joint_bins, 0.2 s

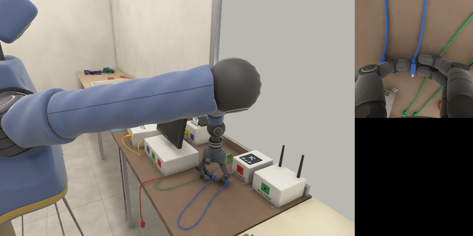R joints 108 39 -125 105 -64 7 38, 750 -261 2, 0 0 -100, -44 90 0, 18, tips 0 -21 158, 15 19 159, -15 19 160. Torso joints 638. Base. Camera 159 -929 658, 48 80 -37, 86 -52 0

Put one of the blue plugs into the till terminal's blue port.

128 128 128 128 128 128 128 34 128 128 128 128 128 128 128 128 128 128 128 128 128
